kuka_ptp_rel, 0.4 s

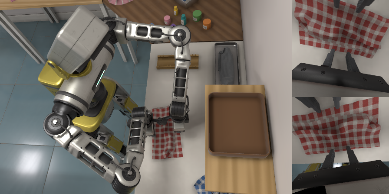R joints 75 20 -113 121 56 -74 85, 279 -30 41, 10 4 -99, 42 -91 0, 38. L joints 86 14 -118 92 88 -60 -79, 388 26 38, -6 -2 -100, -38 93 0, 36. Torso joints 444. Base. Camera 592 -376 1222, -30 38 -88, 92 34 -17

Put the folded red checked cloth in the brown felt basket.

R: PTP_REL {A1 -0.93, A2 -0.94, A3 0.37, A4 -0.77, A5 0.03, A6 -0.56, A7 2.03}
L: PTP_REL {A1 -0.29, A2 -0.36, A3 -0.04, A4 -0.27, A5 -0.19, A6 0.09, A7 0.21}
